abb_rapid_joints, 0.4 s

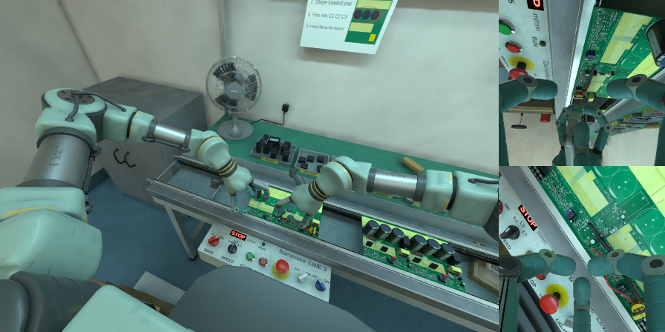R joints 88 18 -107 94 -97 55 -55, 479 80 140, -5 41 -91, 35 -84 -40, 15, tips 0 -16 133, 13 8 132, -13 8 132. L joints 102 50 -125 113 -84 40 77, 465 185 169, 9 -55 -83, 78 55 -28, 54, tips 0 36 137, 30 -18 137, -30 -18 137. Torso joints 366. Base. Head 22 42. Camera 104 76 680, 68 26 -68, 38 -93 3
T_ROB_R: MoveAbsJ [87.9,18.0,-107.4,93.9,-97.0,55.4,-55.1], vmax, fine, tool0;
T_ROB_R: g_MoveTo 15.1;
T_ROB_R: Set_thumb [0.0,-15.7,132.7];
T_ROB_R: Set_index [13.4,7.6,132.4];
T_ROB_R: Set_middle [-13.4,7.8,132.1];
T_ROB_L: MoveAbsJ [102.2,50.5,-124.8,112.6,-84.3,39.6,77.2], vmax, fine, tool0;
T_ROB_L: g_MoveTo 54.3;
T_ROB_L: Set_thumb [0.0,35.5,136.7];
T_ROB_L: Set_index [30.2,-17.7,136.5];
T_ROB_L: Set_middle [-30.2,-17.7,136.5];
Set_torso [366.1];
Set_base [0.0,0.0,0.0];
Set_head [22.1,42.1];

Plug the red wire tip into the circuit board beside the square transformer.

T_ROB_R: MoveAbsJ [85.5,15.9,-111.0,93.8,-101.2,49.2,-57.6], vmax, fine, tool0;
T_ROB_R: g_MoveTo 15.2;
T_ROB_R: Set_thumb [0.0,-15.5,132.3];
T_ROB_R: Set_index [13.7,7.9,132.6];
T_ROB_R: Set_middle [-13.7,7.9,132.3];
T_ROB_L: MoveAbsJ [102.5,50.0,-125.8,112.6,-83.8,38.7,77.1], vmax, fine, tool0;
T_ROB_L: g_MoveTo 54.7;
T_ROB_L: Set_thumb [0.0,35.7,136.4];
T_ROB_L: Set_index [30.3,-18.1,136.6];
T_ROB_L: Set_middle [-30.4,-18.0,136.6];
Set_torso [368.0];
Set_base [0.0,-0.1,0.0];
Set_head [22.0,42.1];
